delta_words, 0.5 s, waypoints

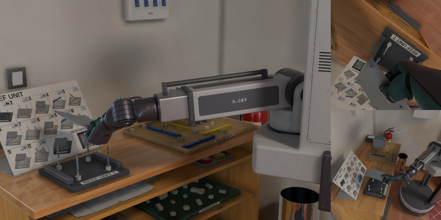R -252 442 1473, -61 -11 78, -13 99 3, 0, tips 18 43 120, 22 59 122, 6 54 122, -8 28 69, -16 29 62. Base. Camera 627, 0 25 97, 100 1 0

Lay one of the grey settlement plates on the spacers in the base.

R left 2 down 25 near 20 tipaway 2 ccw 4 tipright 3t504538472i498481492m498477484r500500497l499500503 B500499500
